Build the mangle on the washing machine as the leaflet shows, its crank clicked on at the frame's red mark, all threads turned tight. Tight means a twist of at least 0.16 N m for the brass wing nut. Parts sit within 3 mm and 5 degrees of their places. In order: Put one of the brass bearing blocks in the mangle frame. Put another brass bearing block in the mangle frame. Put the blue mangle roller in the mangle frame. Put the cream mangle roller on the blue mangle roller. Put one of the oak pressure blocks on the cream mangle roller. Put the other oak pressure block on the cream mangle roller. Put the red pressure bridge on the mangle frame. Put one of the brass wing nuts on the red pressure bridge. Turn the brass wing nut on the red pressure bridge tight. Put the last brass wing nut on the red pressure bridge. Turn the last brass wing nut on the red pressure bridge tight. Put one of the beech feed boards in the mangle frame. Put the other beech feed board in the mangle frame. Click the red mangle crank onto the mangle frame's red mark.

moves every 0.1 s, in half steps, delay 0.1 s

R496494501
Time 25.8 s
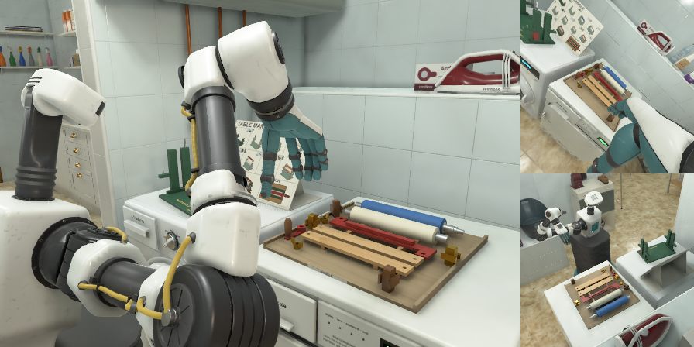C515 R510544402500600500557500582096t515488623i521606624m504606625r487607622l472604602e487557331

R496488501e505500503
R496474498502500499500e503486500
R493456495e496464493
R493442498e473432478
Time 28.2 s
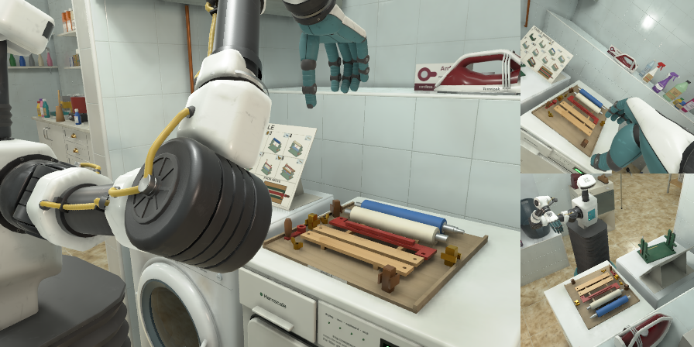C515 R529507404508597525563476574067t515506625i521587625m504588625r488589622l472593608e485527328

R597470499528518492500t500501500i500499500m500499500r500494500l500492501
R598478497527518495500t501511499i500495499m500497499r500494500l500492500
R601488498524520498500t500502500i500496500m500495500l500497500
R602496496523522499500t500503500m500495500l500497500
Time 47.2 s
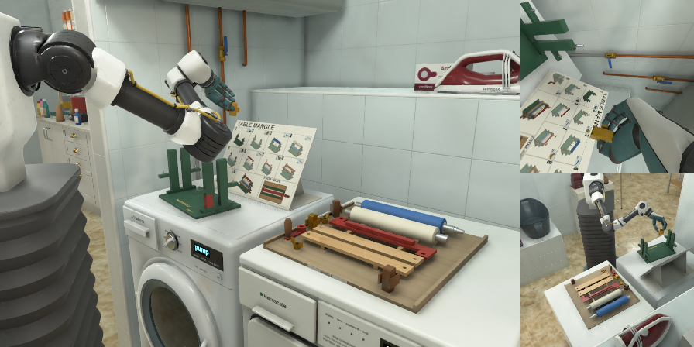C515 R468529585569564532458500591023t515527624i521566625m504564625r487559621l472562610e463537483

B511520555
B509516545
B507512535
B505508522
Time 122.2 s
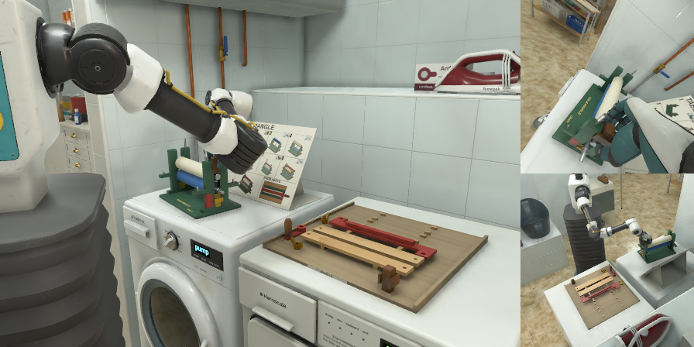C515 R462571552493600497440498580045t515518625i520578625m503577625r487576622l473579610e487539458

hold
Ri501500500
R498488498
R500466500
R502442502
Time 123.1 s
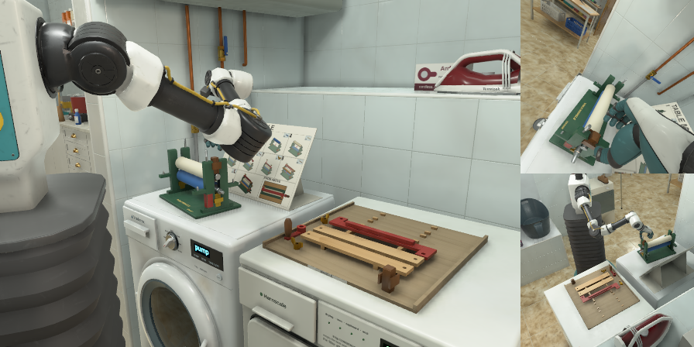C515 R463556553493600497440498580046t515516625i521578625m503577625r487578622l473580609e490533461

R498456498
R498486498
hold
hold
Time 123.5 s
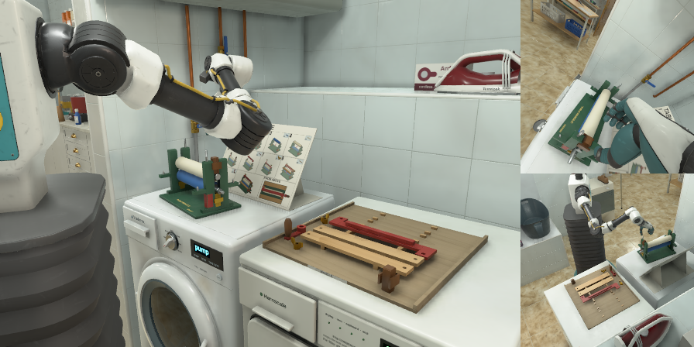C515 R463546553493600497440498580046t515516625i521578625m503577625r487578622l473580609e490530463

hold
hold
B499498497
B496494490
B491489481
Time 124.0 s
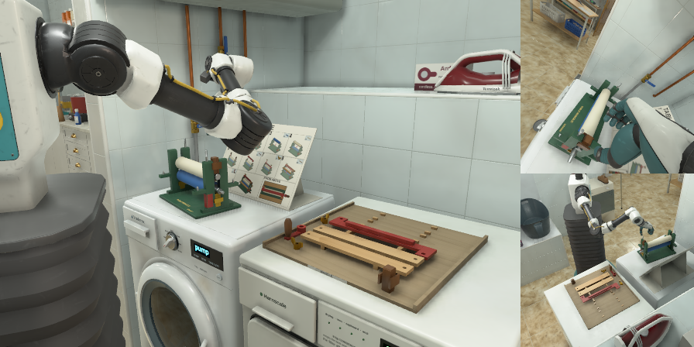C515 R463546553493600497440498580046t515516625i521578625m503577625r487578622l473580609e490530463

B487484473
B484479467
B481475460
B478472454
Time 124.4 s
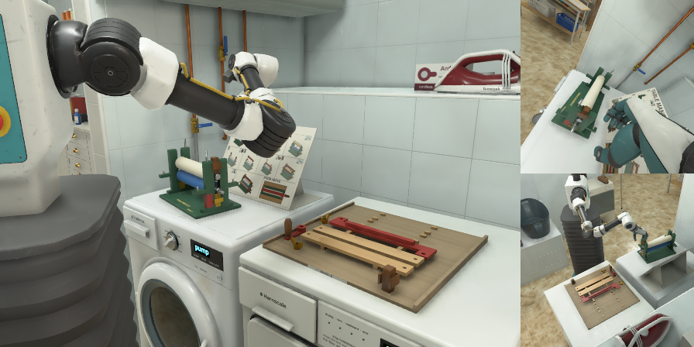C515 R486546542492600498448498585047t515516625i521578625m503577625r487578622l473580609e503529452

B476470450
B476469448
B475468446
B474469446
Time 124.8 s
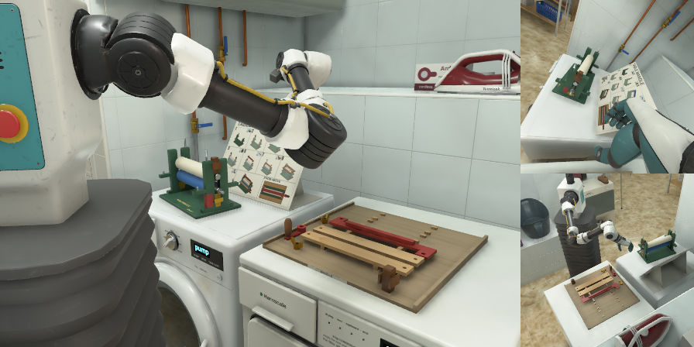C515 R522546519492600499461498592047t515516625i521578625m503577625r487578622l473580609e524530428

B474469447
B476470450
B479473455
B482477461
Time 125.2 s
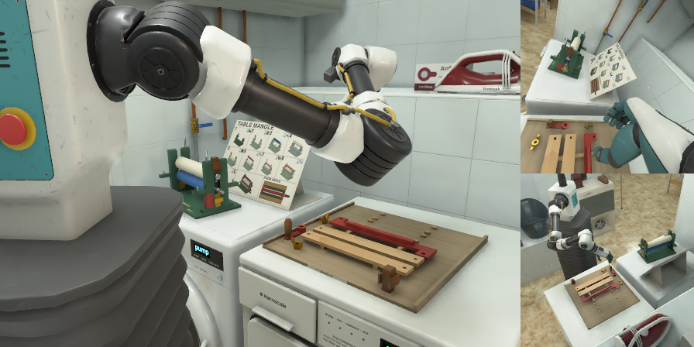C515 R554546489492600500476498597047t515516625i521578625m503577625r487578622l473580609e542530399

R493496505500500500500 B484480466
B488484473
B491488481
B495493490
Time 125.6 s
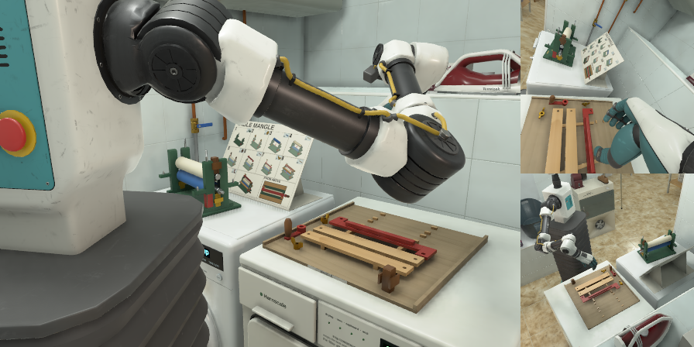C515 R571546469492600501485497599047t515516625i521578625m503577625r487578622l473580609e551530379

hold
hold
hold
hold
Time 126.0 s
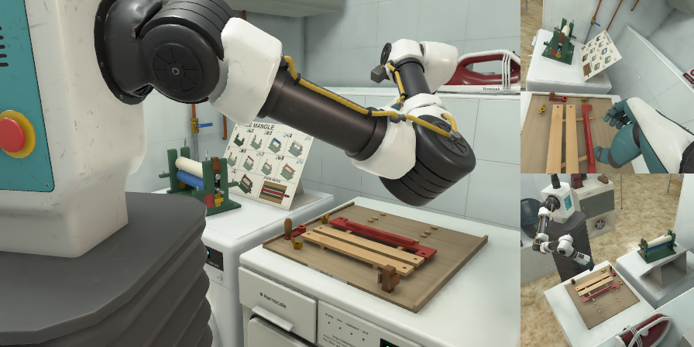C515 R573546467492600501487497599047t515516625i521578625m503577625r487578622l473580609e553530376

hold
hold
hold
R496496498
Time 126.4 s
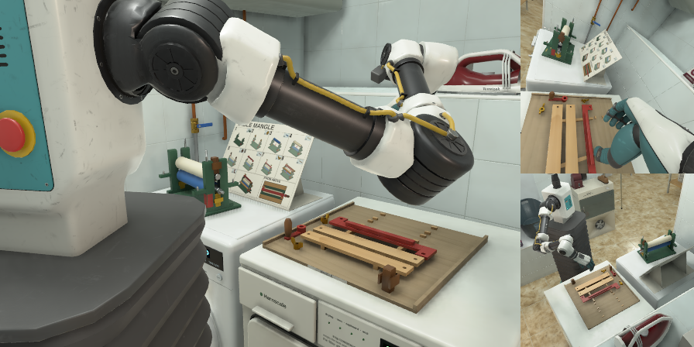C515 R573546467492600501486498599047t515516625i521578625m503577625r487578622l473580609e553530376

hold
hold
R494530471497488505500
R490562441493474511500
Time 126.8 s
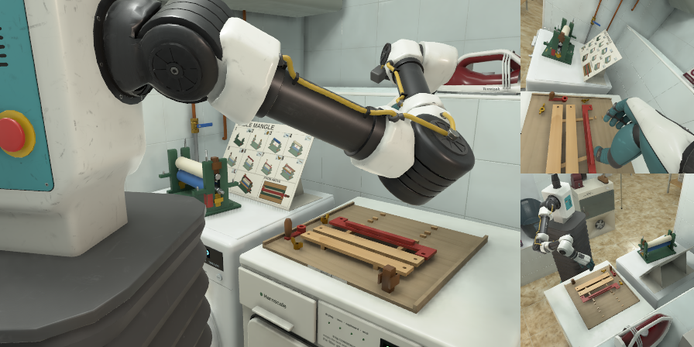C515 R572547467491600501485498599047t515516625i521578625m503577625r487578622l473580609e553530375

R490576428495470512500
R488576426495468512500
R488576429492468512500
R488574432492470512500
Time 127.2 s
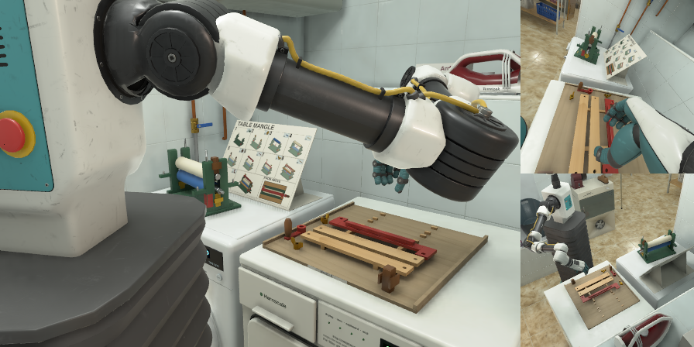C515 R570564451483598493463500593047t515516625i521578625m503577625r487578622l473580609e556523362

R486574433493470514500
R488576432492470512500
R487578431492468512500
R488570435492470512500
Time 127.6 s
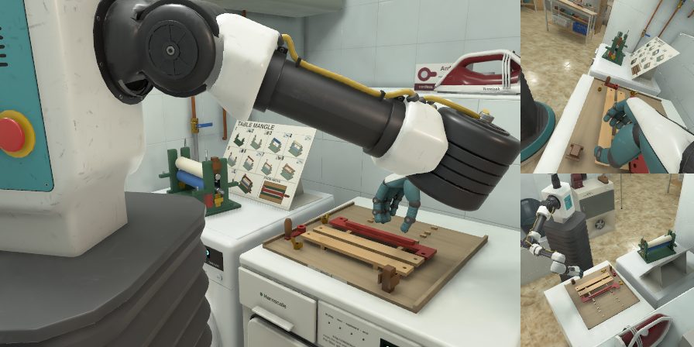C515 R568581436477596483443501582047t515516625i521578625m503577625r487578622l473580609e556525358

R492542460494482508500
R495512488
R497496500
R497494500500500500500
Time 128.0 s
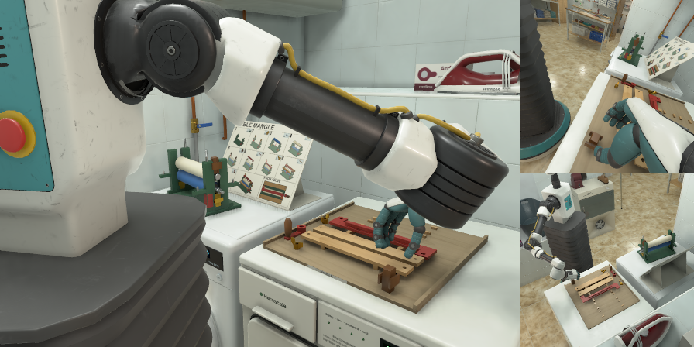C515 R567589429474594477435500576046t515516625i521578625m503577625r487578622l473580609e553531359

hold
R497500500
R495520497502502499500
R491542492502504499500
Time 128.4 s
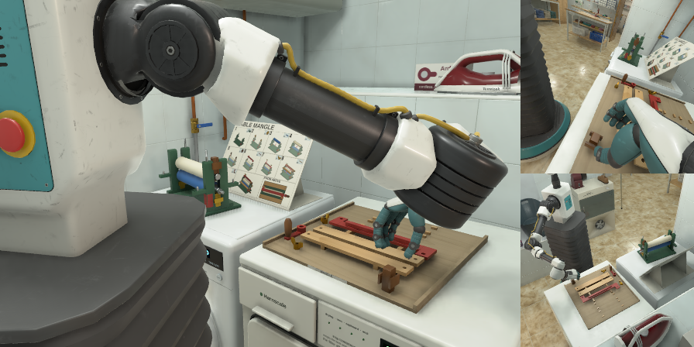C515 R567589429474594478435500576046t515516625i521578625m503577625r487578622l473580609e553531359

R488552492500504500500
R489548493
R491540495
R493530495
